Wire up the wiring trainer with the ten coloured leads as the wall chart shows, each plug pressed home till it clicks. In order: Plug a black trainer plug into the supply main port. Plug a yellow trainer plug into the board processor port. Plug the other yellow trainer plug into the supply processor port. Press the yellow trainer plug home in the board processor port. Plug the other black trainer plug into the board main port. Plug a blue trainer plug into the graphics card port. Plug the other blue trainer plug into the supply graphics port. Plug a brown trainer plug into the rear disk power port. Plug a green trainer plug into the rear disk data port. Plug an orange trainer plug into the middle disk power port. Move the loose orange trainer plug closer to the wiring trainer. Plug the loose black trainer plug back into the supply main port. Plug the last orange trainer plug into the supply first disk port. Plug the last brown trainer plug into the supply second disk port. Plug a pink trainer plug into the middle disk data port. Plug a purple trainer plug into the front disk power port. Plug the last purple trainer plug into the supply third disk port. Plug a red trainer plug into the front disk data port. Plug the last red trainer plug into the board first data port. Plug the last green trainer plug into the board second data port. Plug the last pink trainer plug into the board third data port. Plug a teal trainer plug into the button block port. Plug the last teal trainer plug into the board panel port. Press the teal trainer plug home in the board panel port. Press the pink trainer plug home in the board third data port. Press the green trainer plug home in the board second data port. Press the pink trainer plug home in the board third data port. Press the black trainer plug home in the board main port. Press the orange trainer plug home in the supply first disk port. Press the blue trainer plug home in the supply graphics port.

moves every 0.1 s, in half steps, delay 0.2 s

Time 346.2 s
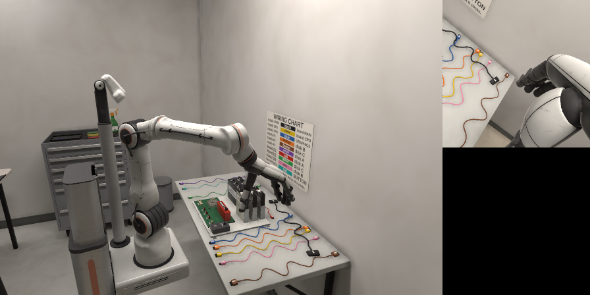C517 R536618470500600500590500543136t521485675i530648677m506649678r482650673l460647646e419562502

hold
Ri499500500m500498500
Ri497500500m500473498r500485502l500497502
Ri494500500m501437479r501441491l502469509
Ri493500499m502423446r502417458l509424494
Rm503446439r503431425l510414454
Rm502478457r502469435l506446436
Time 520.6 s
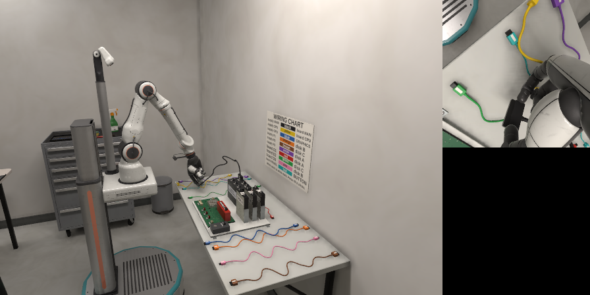C517 R467687661556567451478569569028t524532656i524599656m509564589r486561580l469560573e394534643

R495506491482478501500
R495506493486484502500
R498504496490488500500
R500502497494492501500
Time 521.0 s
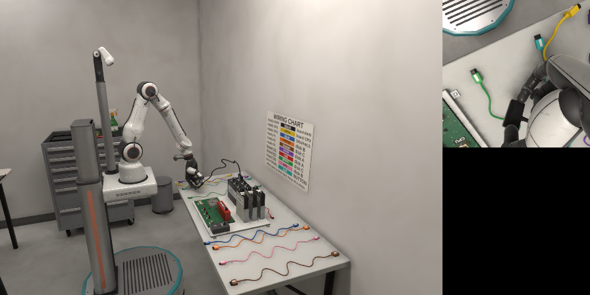C517 R466688658568558454463580547028t524532656i524599656m509564589r486561580l469560573e395535646

R497500498
hold
R498498499500500500500
hold
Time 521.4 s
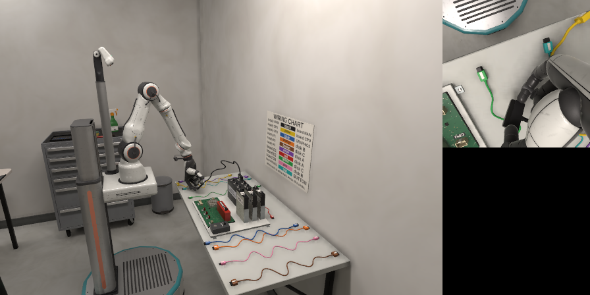C517 R466689658570556456460582540028t524532656i524599656m509564589r486561580l469560573e396536647

Rt500514496i502486495
R501500498t500502499i500497499
Rt500499501i500501500
Rt497499503i500502500
Rt499498505i500503501
Rt499497506i500503503
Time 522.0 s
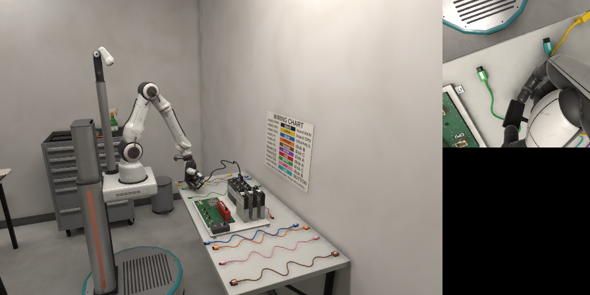C517 R466689658570556456460582540029t523531657i524599656m509564589r486561580l469560573e396536647

Rt498495510i498508514m500499505r500498503l500499502
Rt499495509m500498510r500499505l501497507
Rt498497504m500497511r500498505l500498504
Rt499498500m500500509r500498509l501498507
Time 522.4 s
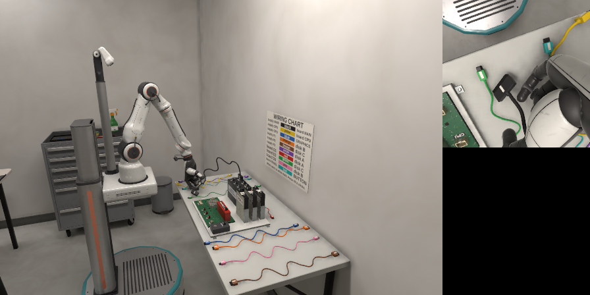C517 R466689658570556456459582540033t522528663i523603659m509564589r486561580l469560573e396536647

Rt499500499m500501506l501499506
Rt502501499m500501504r500499507
Rt502500500
Rm500500501l500499501
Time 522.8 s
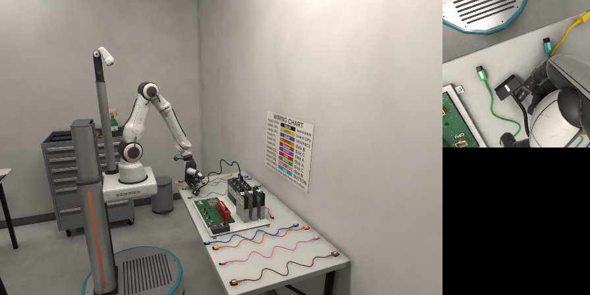C517 R466689658570556456459582540040t520524669i522609671m509561602r486558589l469556580e396536647

R498498499m500500501
R497496500t500499500
R493494502
R492494504
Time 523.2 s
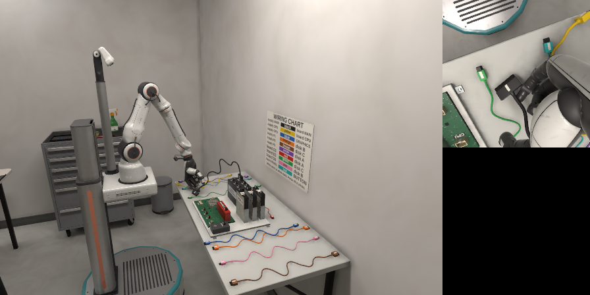C517 R466689658570556456459582540040t522524669i522609671m509562605r486557594l470555584e396536647

R488492506
R484486508
R481482511
R478478511
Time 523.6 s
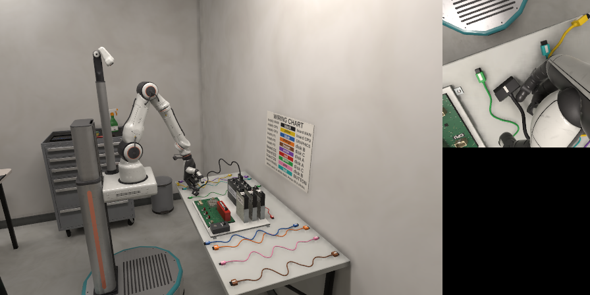C517 R465688658570556456460582540040t522524669i522609671m509562605r486557594l470555584e394535647

R475470516
R472460516
R474454517
R477450513
